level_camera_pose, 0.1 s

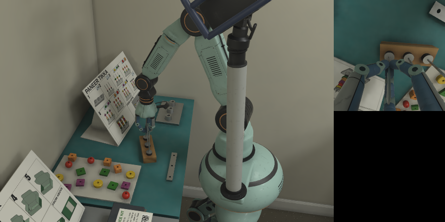R -55 891 1116, 0 100 0, -26 0 -97, 0, tips 0 -9 147, 7 4 147, -6 4 146. Base. Camera 978, 2 58 82, 100 -4 0
R486723529500600500474500403000t500500500i500500500m500500500 B500500500

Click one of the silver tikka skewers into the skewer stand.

R486722529500600500474500403000t500507497i492494495m507495495
